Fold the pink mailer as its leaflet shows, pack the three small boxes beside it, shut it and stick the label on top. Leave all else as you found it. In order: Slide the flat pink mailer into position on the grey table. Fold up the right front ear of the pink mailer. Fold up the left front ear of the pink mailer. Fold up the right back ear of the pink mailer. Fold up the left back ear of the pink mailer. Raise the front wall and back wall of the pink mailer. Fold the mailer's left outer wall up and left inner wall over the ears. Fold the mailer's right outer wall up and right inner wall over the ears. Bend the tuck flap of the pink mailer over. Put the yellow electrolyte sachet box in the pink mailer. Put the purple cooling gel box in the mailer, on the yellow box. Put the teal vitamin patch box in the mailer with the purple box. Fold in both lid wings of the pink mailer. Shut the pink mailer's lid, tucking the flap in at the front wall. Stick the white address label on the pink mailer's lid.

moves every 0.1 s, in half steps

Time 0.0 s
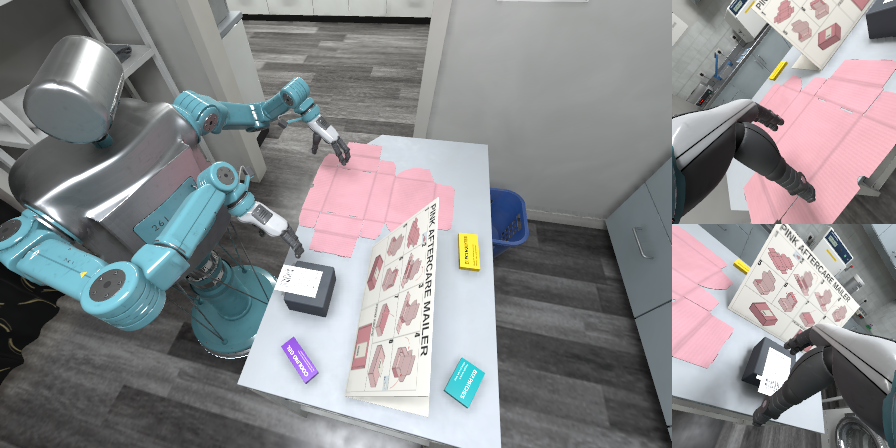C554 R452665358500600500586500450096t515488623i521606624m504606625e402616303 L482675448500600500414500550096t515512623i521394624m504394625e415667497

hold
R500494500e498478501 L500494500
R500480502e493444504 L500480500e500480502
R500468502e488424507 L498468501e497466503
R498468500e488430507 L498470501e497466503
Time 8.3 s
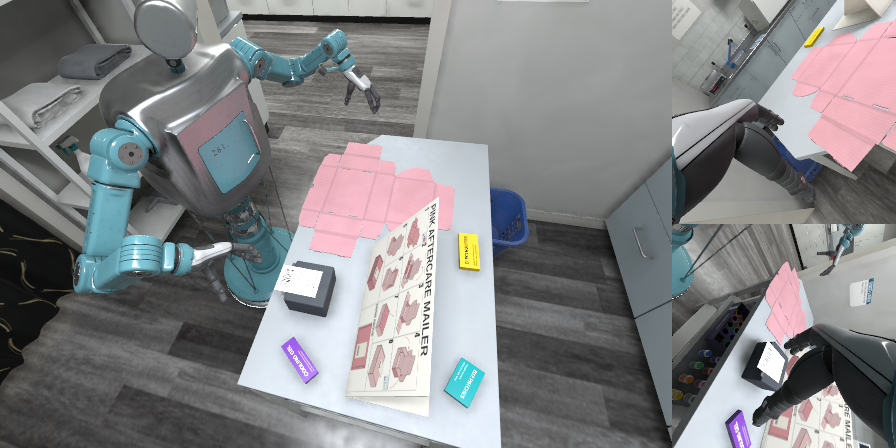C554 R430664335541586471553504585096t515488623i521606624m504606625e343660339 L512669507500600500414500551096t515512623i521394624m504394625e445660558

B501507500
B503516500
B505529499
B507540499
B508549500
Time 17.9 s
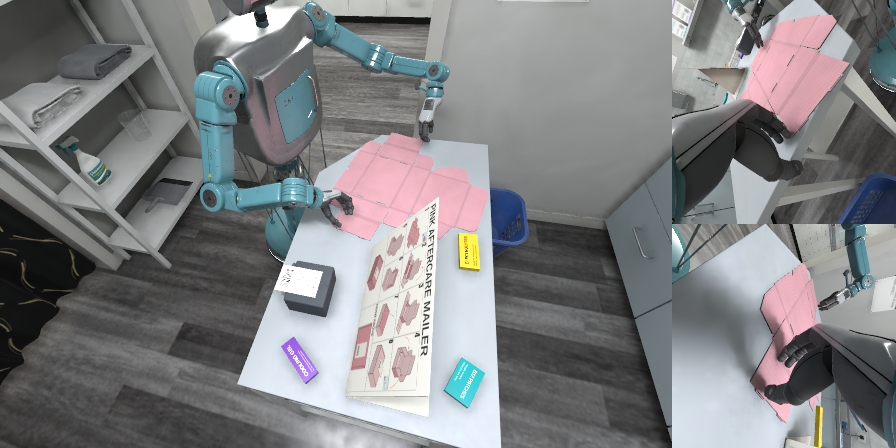C554 R491702404542586472553502585041t515518624i521574626m504575625e396678414 L578703501522597490551498586040t515481624i521427625m504425625e531660572

R507510507i502506501 L513512502i500498500
R510510513i502507501 L520512503i500498500
R511510517 L525510506i500498501
R514510520 L527510508
R514510520i501510501 L525512506
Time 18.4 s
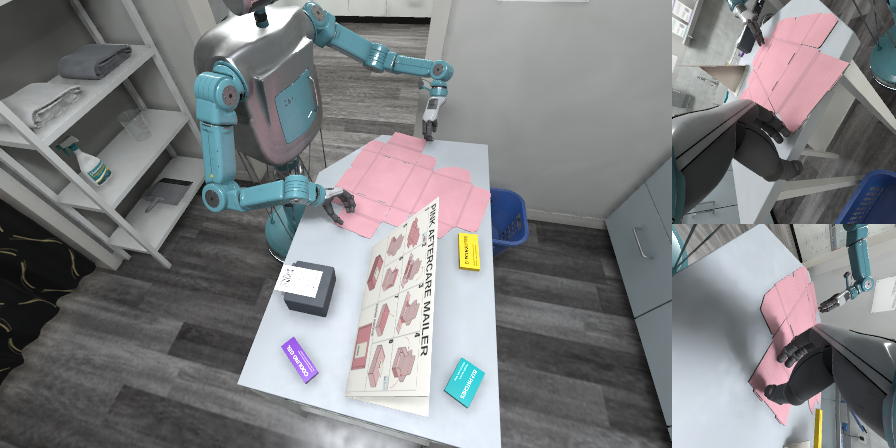C554 R493702407542586471553502585040t515518624i521572625m504575625e397679415 L582703502522597489551498586042t515481624i521424626m504425625e533658570

R511510517 L523512506
R507510510i501511501 L515512505
Li500502500
R503510503i502512501
hold
R503506503i502512501 L504508501i499503499
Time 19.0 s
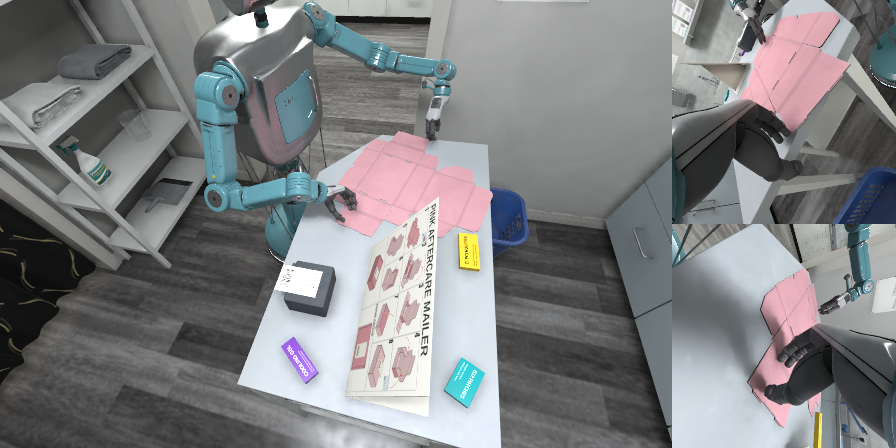C554 R494702409542586471553502585041t515518624i521574626m504575625e398679415 L585703503522597489551498586042t515481624i521423626m504425625e534657568

R503482503 L504484501
R503456503i501508500 L503460500i499503499
R500460500i500498499 L500460500i500501500
Ri499492499 Li501499500
Ri499492499 L500498500
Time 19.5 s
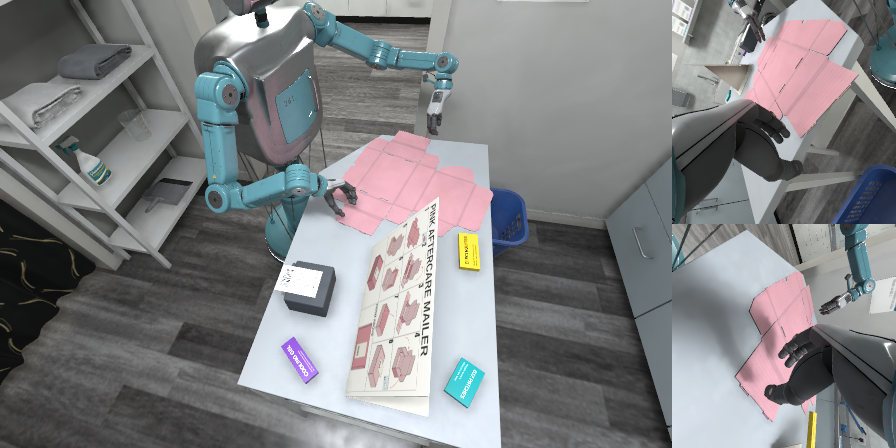C554 R494696409541587471553503585044t515518624i522581626m504575625e400678413 L585697503522597491551497586040t515481624i521426625m504425625e535655569

hold
hold
R500500500
hold
L499502499
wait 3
Lt500501501i499499501m500501500
Lt500508502i498491502m500509497
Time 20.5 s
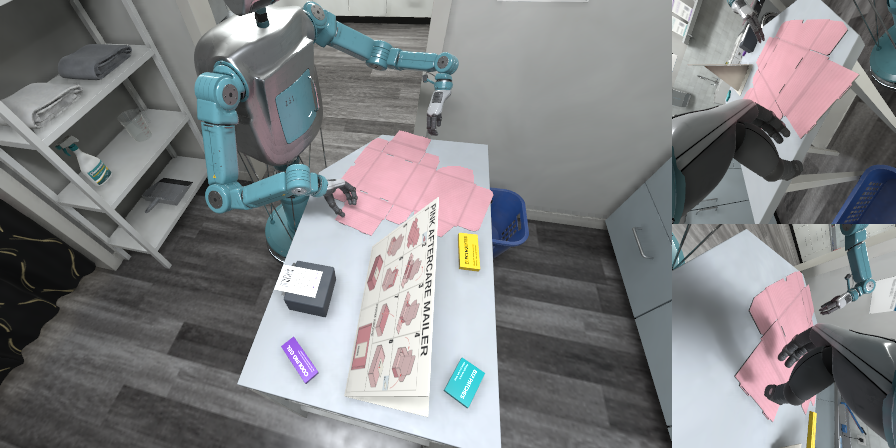C554 R494696409541587471553503585042t515518624i521576625m504575625e400678413 L585697503522597491551497586041t515481624i521424625m504425625e535655569

Lt500518501i496480501m501523480
Lt500526499i495475499m501530461
Lt501524497i496479497m502522455
Lm500510472
Li499495498m501502488
